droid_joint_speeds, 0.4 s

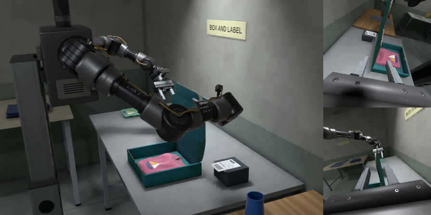R joints 46 32 -36 70 -68 42 23, 570 -131 365, -2 100 0, 100 2 0, 40. L joints 79 49 -110 79 -19 47 50, 567 238 279, 1 -87 -50, -100 -1 1, 50. Torso joints 933. Base. Camera -38 -1381 781, 31 90 -30, 94 -34 -4

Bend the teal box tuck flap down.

[-0.03, -0.07, 0.03, 0.06, 0.05, -0.10, 0.06, 0.69, 0.00, 0.00, 0.00, -0.01, 0.00, 0.01, 0.00, 0.55, 0.000, 0.000, 0.000, 0.000]
